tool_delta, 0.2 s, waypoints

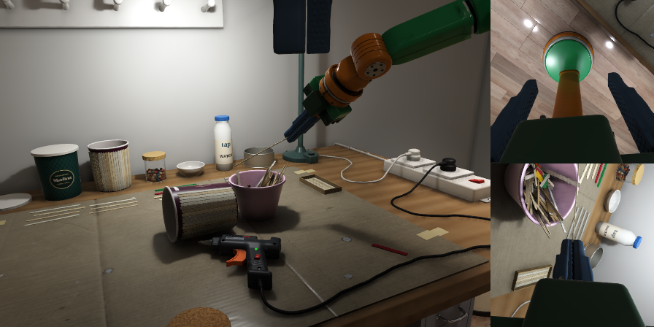R 89 153 720, -45 65 61, -45 -76 47, 0. L 43 -13 265, 0 100 0, 36 0 93, 80. Camera 1089, -1 28 96, 100 3 0

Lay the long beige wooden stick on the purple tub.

R522503514505516510499 L501500500
